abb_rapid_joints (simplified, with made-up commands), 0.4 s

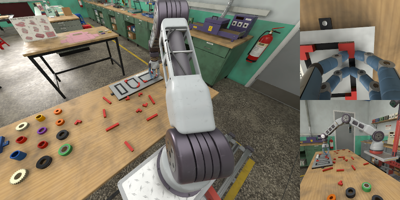R joints 29 56 73 -2 52 153, 878 -342 35, -1 -2 -100, -100 2 1, 8, tips 19 -9 146, 18 15 146, -18 4 146, -18 -6 146. Torso joints 423. Base. Head -36 47. Camera 270 143 574, 55 -40 -74, -59 -81 0
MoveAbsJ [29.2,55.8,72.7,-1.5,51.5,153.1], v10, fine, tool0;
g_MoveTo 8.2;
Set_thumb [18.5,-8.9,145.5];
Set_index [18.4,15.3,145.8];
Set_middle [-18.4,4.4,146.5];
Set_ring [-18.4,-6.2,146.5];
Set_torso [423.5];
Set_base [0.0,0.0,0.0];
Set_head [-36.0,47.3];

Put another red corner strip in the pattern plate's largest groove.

MoveAbsJ [29.2,56.1,72.8,-1.5,51.0,153.1], v10, fine, tool0;
g_MoveTo 0.0;
Set_thumb [18.5,-1.8,142.4];
Set_index [18.4,4.8,141.5];
Set_middle [-18.4,-8.6,140.2];
Set_ring [-18.4,6.8,140.0];
Set_base [0.0,0.1,0.0];
Set_head [-35.9,47.3];
